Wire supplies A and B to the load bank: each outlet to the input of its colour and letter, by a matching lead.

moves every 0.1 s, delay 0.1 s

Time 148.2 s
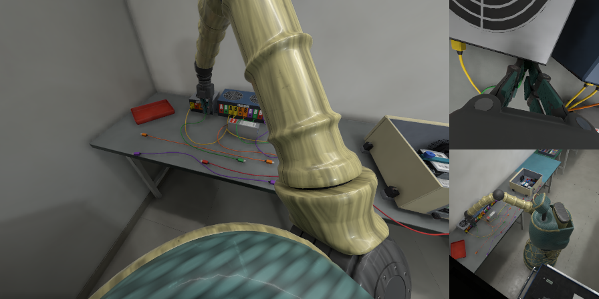C546 R477619442500600500595500469012e507492348 E473546

hold
R500499499
hold
hold
hold
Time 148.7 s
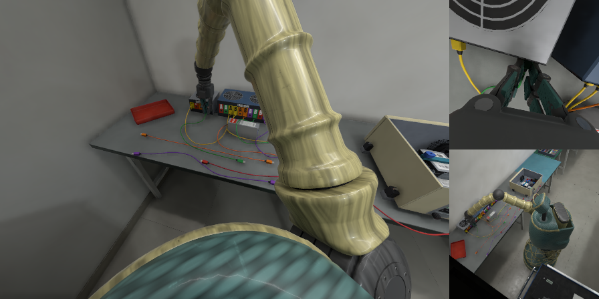C546 R477619442500600500595500469012e507492348 E473546

hold
hold
hold
hold
hold
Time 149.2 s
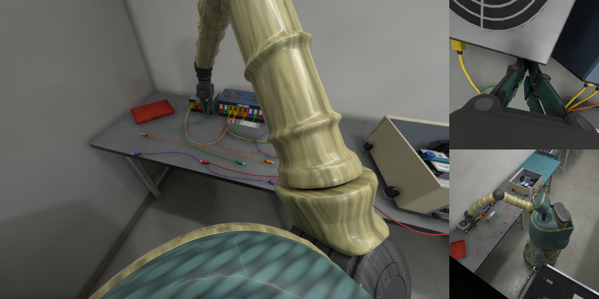C546 R477619442500600500595500469012e507492348 E473546

R500499499500500500516
hold
hold
hold
R500498500
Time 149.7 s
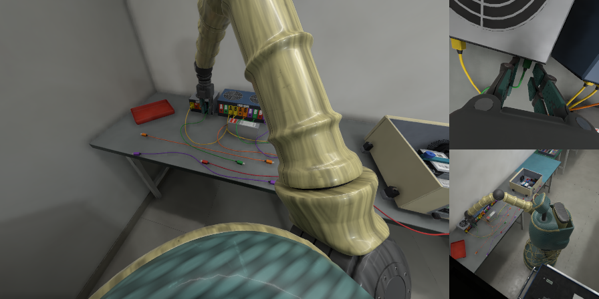C546 R477618442500600500595500469028e507492348 E473546

R500493499
R499486494500501500500
R497481482500502500500
R499481469500507499500
R508487457500517499500
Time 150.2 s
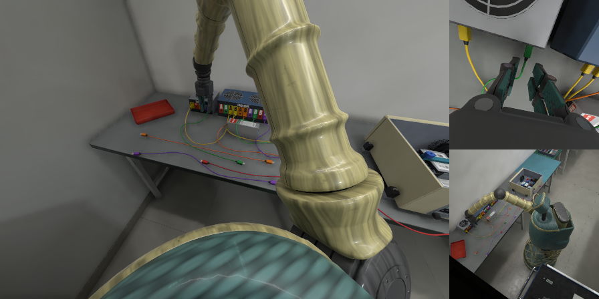C546 R476612436499600500594501466028e507487343 E473546

R516495451499526500500
R522499450499529500500
R523500451499530499500
R522500451499531499500
R522501452499530499500
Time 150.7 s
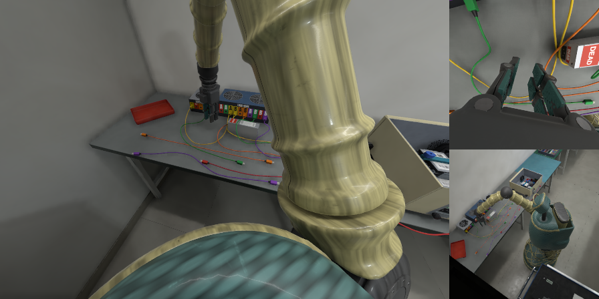C546 R485610410500600500566500425028e501474323 E473546

R523501452499530499500
R523501452499530500500
R522500452500530500500
R522501452499530499500e493489465
R522501452499530499500e501488469
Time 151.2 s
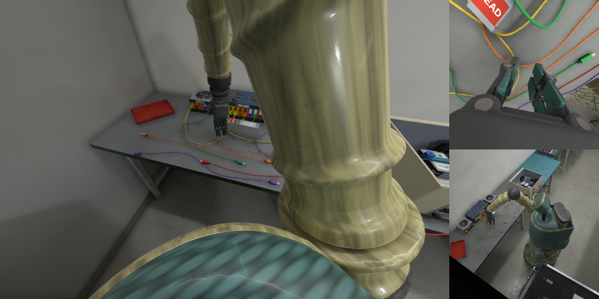C546 R498611384500600501515501401028e495466303 E473546

R523503452499528499500e507487472
R522506452499525499500e512487477
R519509456499519500500
R515511465499511500500
R510512474499505500500
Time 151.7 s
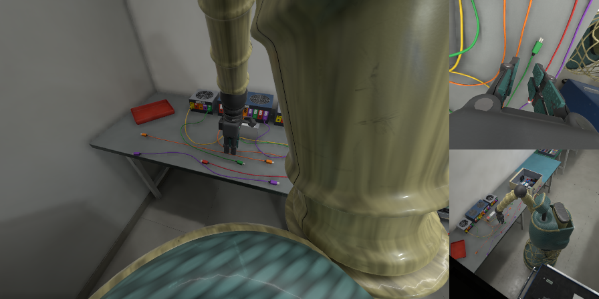C546 R509614358500600500470500405028e499459289 E473546

R506509484500502500500
R504506491
hold
hold
hold
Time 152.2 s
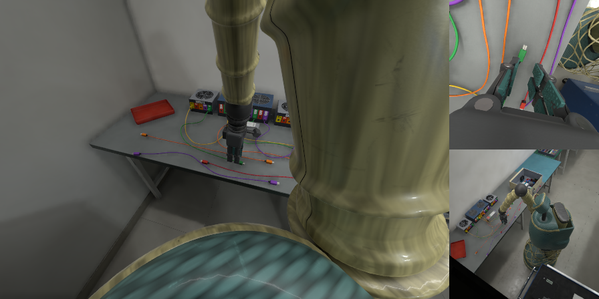C546 R511618352500600500467500406028e501458288 E473546

hold
hold
R501504503499502499500
R502508506499505499500
R502515508500507500500
R502519508500507500500
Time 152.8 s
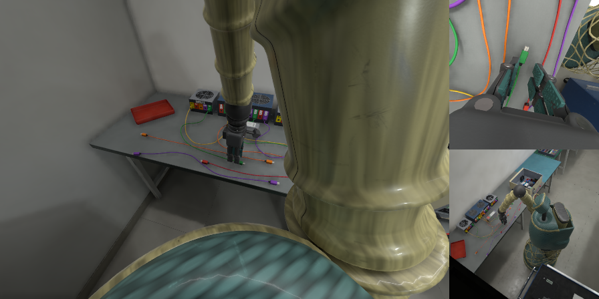C546 R512620354501600499462500407028e499460291 E473546

R501516505500504500500
R500510502
R500504499
hold
hold
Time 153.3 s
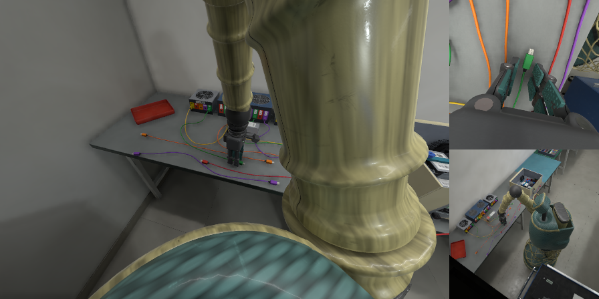C546 R512627355500600499458499409028e499463300 E473546

R500499500500500500471
hold
R500500500
hold
hold
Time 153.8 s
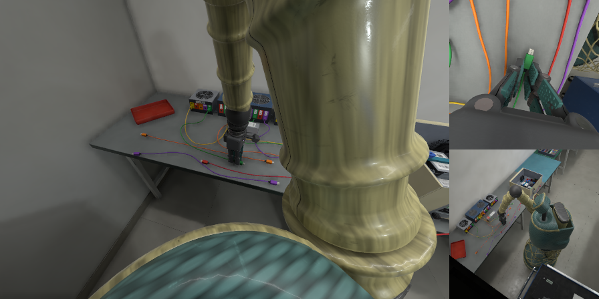C546 R512626355500600499458499409012e499463300 E473546

hold
R500499500
R499494500
R499487501
R496476505
R491469510500497500500
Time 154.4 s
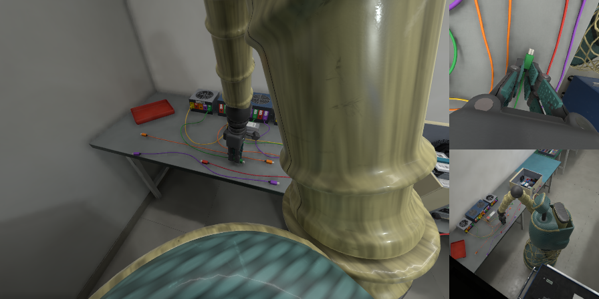C546 R512622356500600499458499409012e499462297 E473546

R484472519500487500500
R479481528500477500500
R478491531500471500500
R478496528500470501500
R479498526501470501500
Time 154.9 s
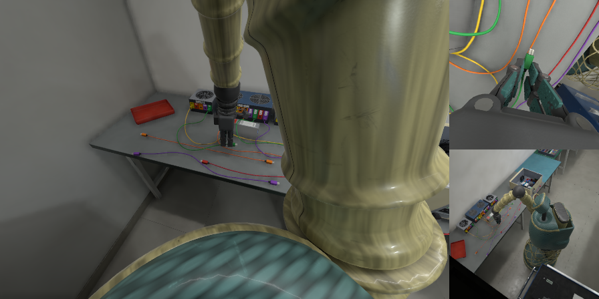C546 R502611369501600499493499400012e498461291 E473546

R480499526501470501500
R481500528500470501500
R483499530500470500500
R487499532501471500500
R490499534501472501500e523506531
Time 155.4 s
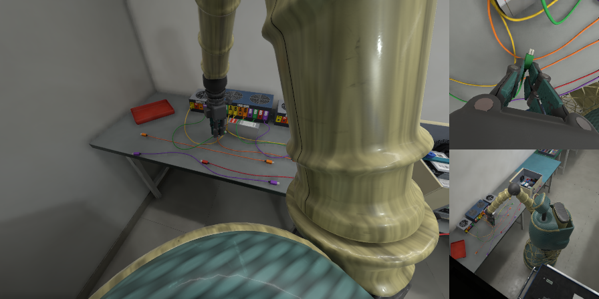C546 R492611386501600500553499415012e507463308 E473546

R497499537500473501500
R503499541500474501500
R507499546501475501500
R511499551501475500500
R514502550500478500500
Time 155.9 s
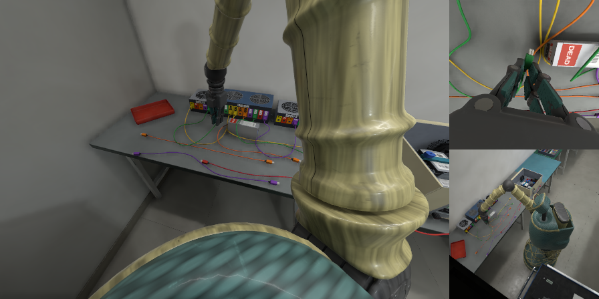C546 R493610408500600500585500447012e519468324 E473546

R513506545501482500500
R510511535501488500500
R507514525501493500500
R504513516
R502509508
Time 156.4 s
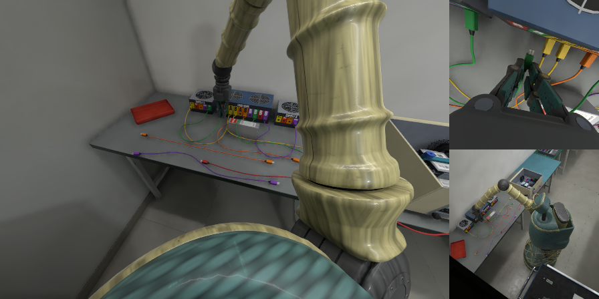C546 R499616428500600500596500471012e529478341 E473546

R501504503
hold
hold
hold
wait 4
R500500503
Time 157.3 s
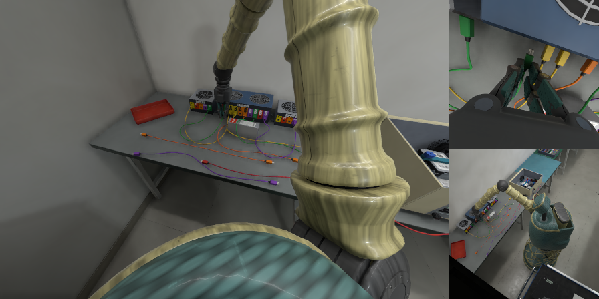C546 R500617429500600500596500470012e529480343 E473546

R500501506499499500500
R501501507
R502501508
R503499508
R502499507
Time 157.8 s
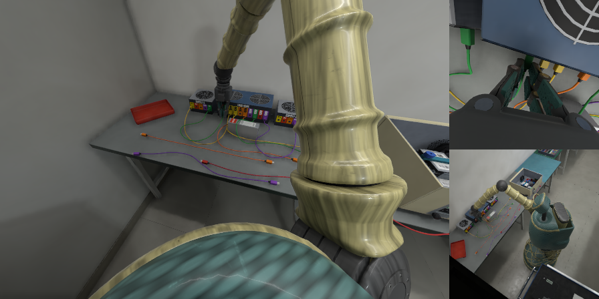C546 R501618433500600499596500471012e530482345 E473546

R502499507
R502499508
R501499507
R501499504502500500500
hold
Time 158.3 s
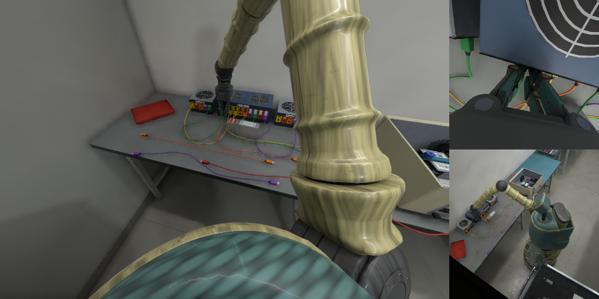C546 R501618435500600498596500471012e530484347 E473546

hold
R499499500
R499499499
R499499498
hold
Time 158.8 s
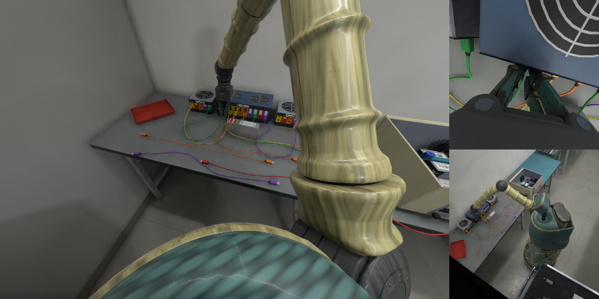C546 R501618435500600500596500471012e530483347 E473546

hold
R500499499
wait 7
R500499500500500500510
R500499500500500500505
hold
R500500499
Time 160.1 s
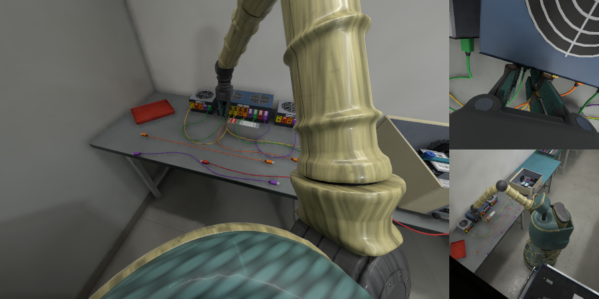C546 R501618435500600500596500471023e530483347 E473546

R500499499
R500492499
R502484496
R508474489500501500500
R516468481500504500500
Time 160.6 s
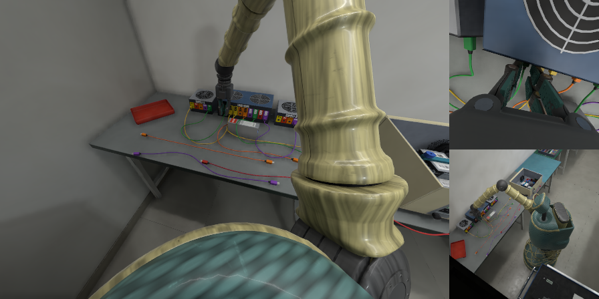C546 R502615434500600500596500471017e531481345 E473546

R521470468500514500500
R522477459500524500500
R519484457499529499500
R516489458499531499500
R516494459499532499500
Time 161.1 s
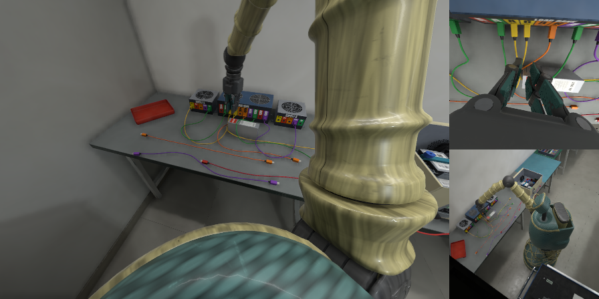C546 R512601417500600500582501443017e532467326 E473546

R518497458499532500500
R520502457499532500500e485488469
R522506457499532499500e484490471
R523511455499532499500e484493475
R524515454499532499500
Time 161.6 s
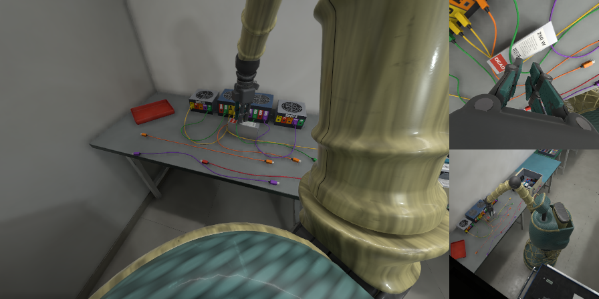C546 R522601393499600500534500406017e523459307 E473546

R526518453499531499500
R527519453500529500500
R526520453500523500500
R525520456499516499500
R521518463499509499500
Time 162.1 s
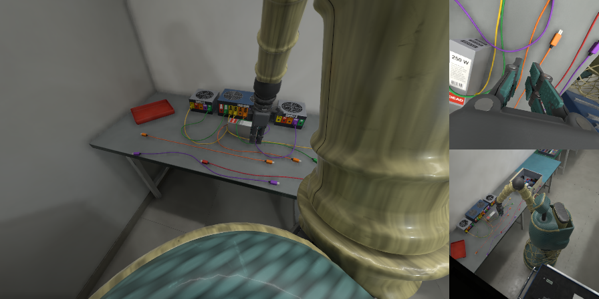C546 R536611367499600501480501402017e519456298 E473546

R516514471499504500500
R511509481
R506506489
R502503495
R500500499500500499500
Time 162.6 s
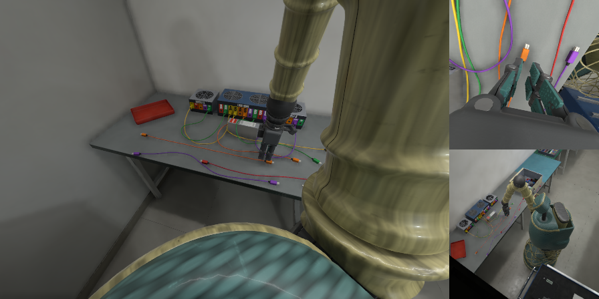C546 R544618353499600500471500404017e524455298 E473546

hold
hold
R500500500
hold
hold
R500500500500500500511
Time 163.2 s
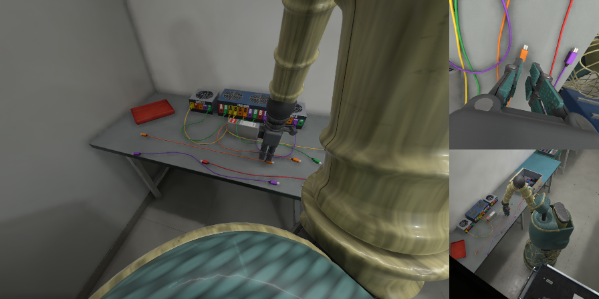C546 R544618353500600500471500404017e524455298 E473546

R500504502
R501509504
R501515505
R501518505500501500500
R501515503
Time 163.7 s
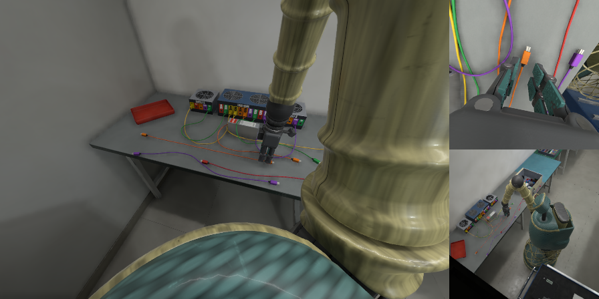C546 R545622355500600500471500404028e525457304 E473546

R500509501
R500503499
hold
hold
R500500500
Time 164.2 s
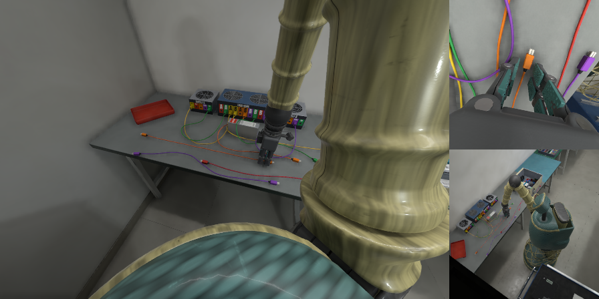C546 R545626355500600500470500405028e527459310 E473546

R500500500500500500471
hold
hold
hold
R499499499
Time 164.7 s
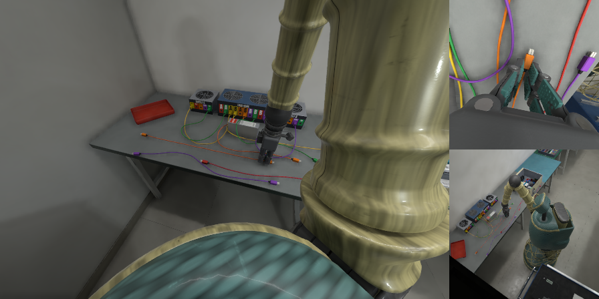C546 R545626355500600500470500405012e527459310 E473546

R499494500
R498486501
R493474503500499500500e488491471
R485466508500497500500
R470472516500488500500
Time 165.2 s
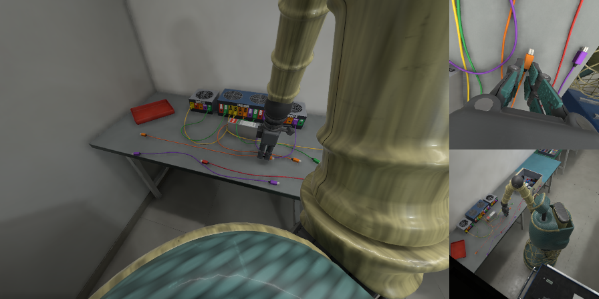C546 R543618356500600500471500404012e524456302 E473546

R456483525500477500500
R450494529500471500500
R449500529500469501500
R448501528500468501500
R448501529501468501500
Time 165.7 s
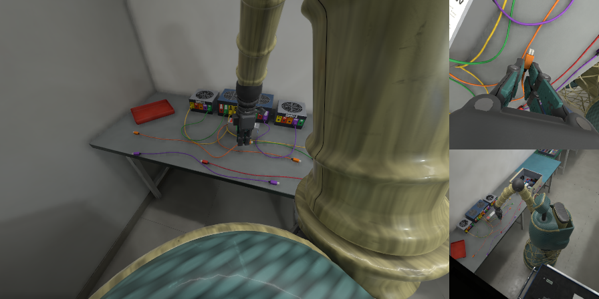C546 R516612372501600500524499403012e514458300 E473546

R449502530501468502500
R452502530500469502500
R461502531500472501500
R472501532500475501500
R484501535501479501500e514511531
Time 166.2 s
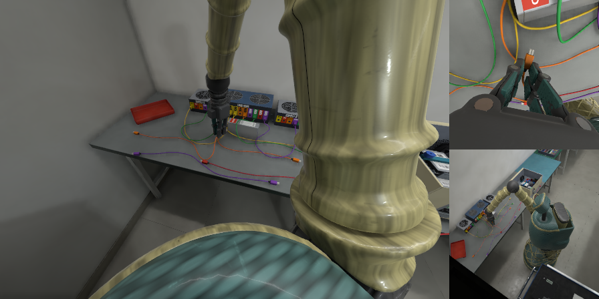C546 R494612387501600500568499427012e512462310 E473546

R495502538501482501500e518512532
R505502544500483501500e520514534
R511501549500483501500
R514501549501484500500
R515502544501486500500
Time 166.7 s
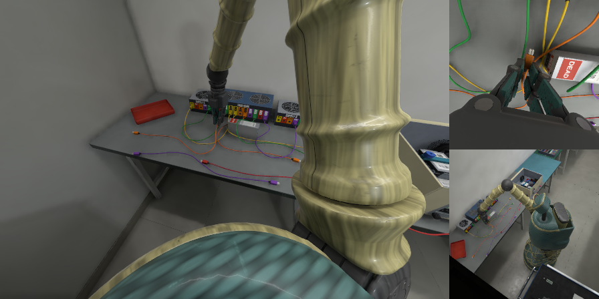C546 R495613411500600499589500454012e522470328 E473546

R515501534501489500500
R517500524501492500500
R521500513501494500500
R526500504500496500500
R531499496
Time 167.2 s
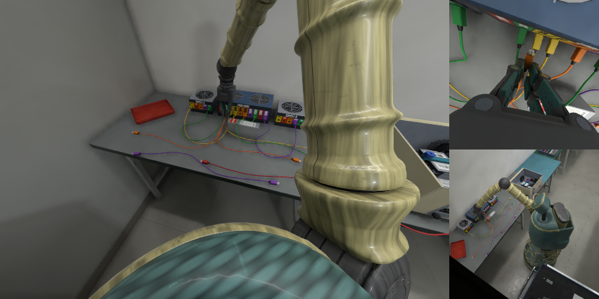C546 R506614425500600500595500470012e532476339 E473546

R534500492
R528503493
R519507497
R510510501
R504510502
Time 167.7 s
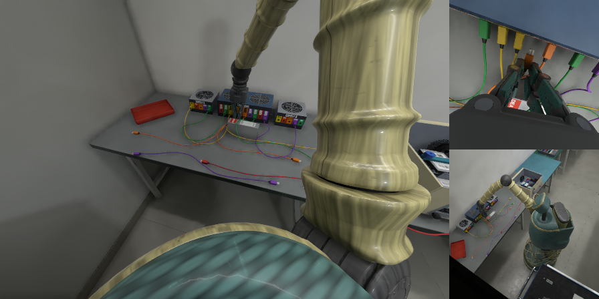C546 R520616423500600500596500471012e542474338 E473546

R501506501
hold
hold
hold
hold
hold
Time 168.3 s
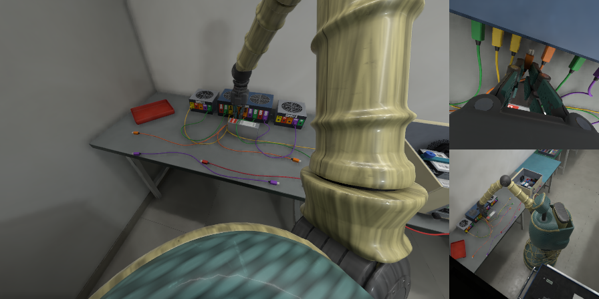C546 R520618423500600500596500471012e542476340 E473546

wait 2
R501500503
R502500506
R502500507
R502499507
R502499507
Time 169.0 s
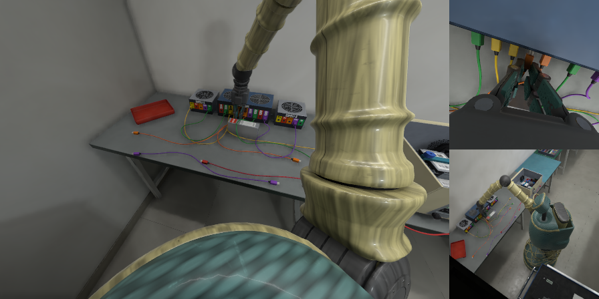C546 R521618425500600500596500471012e543477341 E473546

R502500507
R502500508
R502499509
Re504501502
R501499505
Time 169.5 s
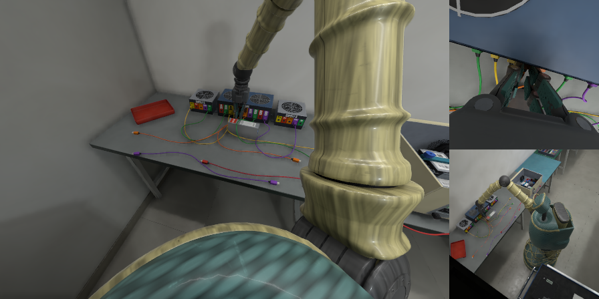C546 R522618428500600498596500471012e544479343 E473546

hold
hold
R501499506
R502499507
hold
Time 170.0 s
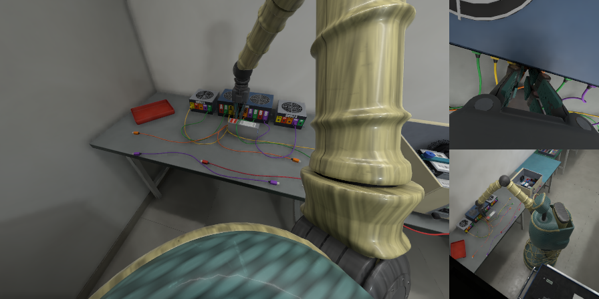C546 R522618429500600498596500471012e545479344 E473546

hold
R501499503
R500499500
R500499499
hold
hold
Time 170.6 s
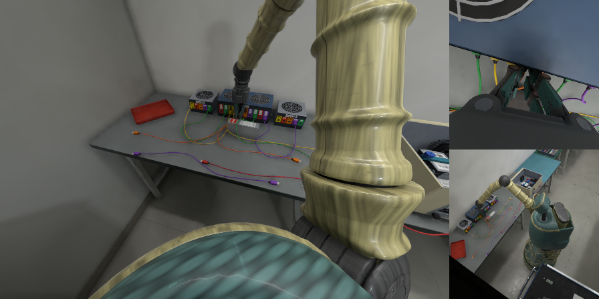C546 R522618428500600499596500471012e545479343 E473546

R500499499501500500510
R500499499501500500505
hold
hold
R499496500
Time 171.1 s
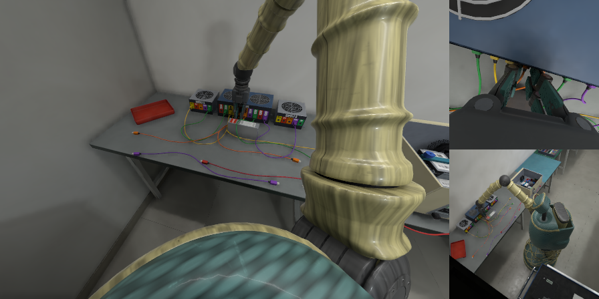C546 R522618428500600500596500471017e545478343 E473546

R498490500
R489483498
R473479496
R458478495
R449478494500499499500
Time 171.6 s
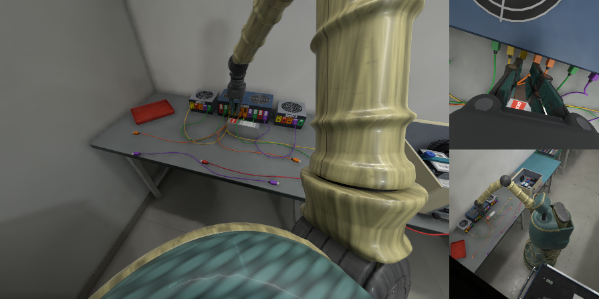C546 R514611427500600500596501471017e541476340 E473546

R446481494500493500500
R446487493500483500500
R453494492500474500500
R461500493500469500500
R467504494500468501500
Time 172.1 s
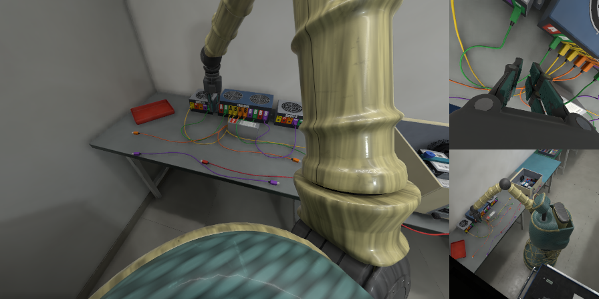C546 R486603424501600501600499500017e529474336 E473546

R468506494500468501500
R463506493500468501500e502512514
R456506491500468500500e497513514
R450506490500469500500e488514513
R445505489500472501500
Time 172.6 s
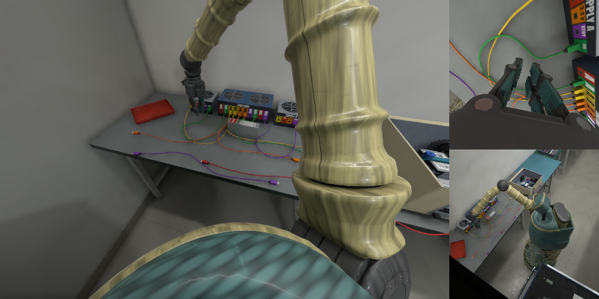C546 R465607420501600501581499558017e528480343 E473546

R442505488500475501500
R441505488500477500500
R440505488500477500500
R440505488500477501500
R441505489500478501500
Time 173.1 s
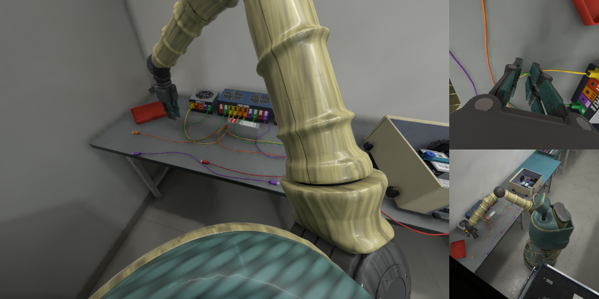C546 R433610414501600501546499589017e514489348 E473546

R442506489500479501500
R442508489500483501500e466525505
R443511489500489501500e464527503
R449512490500494500500e464526500
R458512492
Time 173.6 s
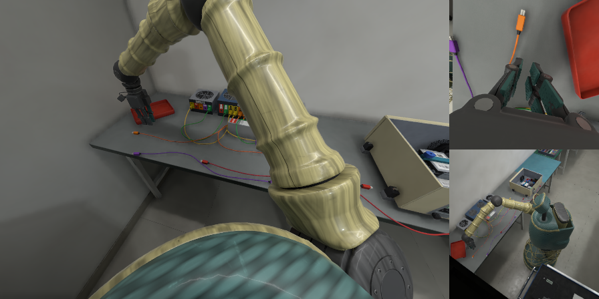C546 R401614409500600500516500599017e494502351 E473546

R470510494501499501500
R482507496
R491503498
R497501499
hold
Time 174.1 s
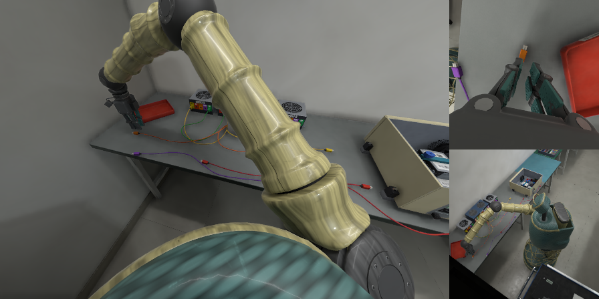C546 R389618406500600501514499599017e483510350 E473546

hold
hold
hold
R500504498499500500511
R500509496
R500515495
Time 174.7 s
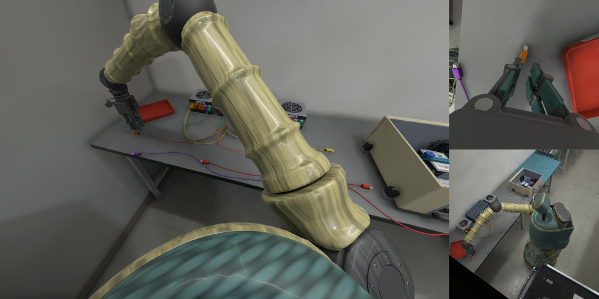C546 R389620406500600500515500599028e482511350 E473546

R500518494
R501515496
R500509499
R500504500
hold
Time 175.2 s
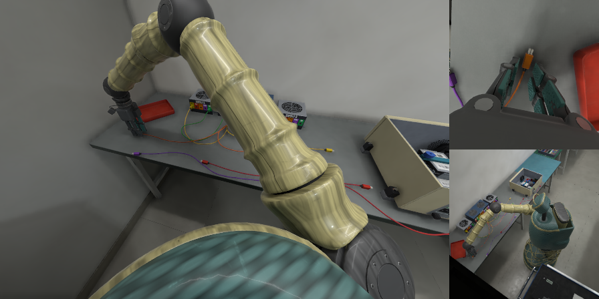C546 R389627404500600500514500599028e481513350 E473546

hold
hold
R500499500500500500471
hold
R500500499
hold
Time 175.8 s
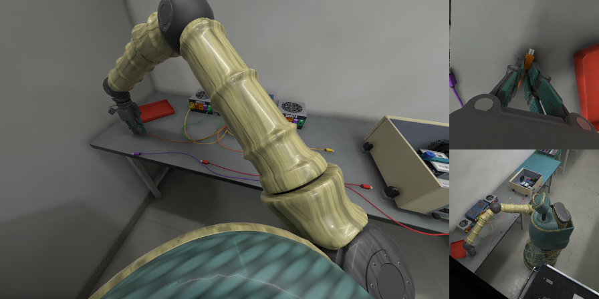C546 R389627404500600500515500599013e481513351 E473546

hold
R500500500
R500497500
R501491500
R504480502
R510469504500501500500
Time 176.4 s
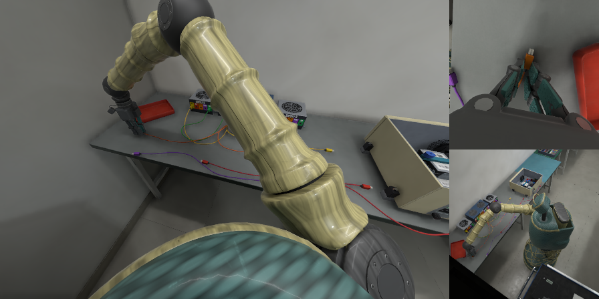C546 R389625404500600500514500599012e482512350 E473546

R521467509500508500500
R535476515499519500500
R543486520499527499500e525481500
R543494520500530499500e521484499
R541498518500531499500
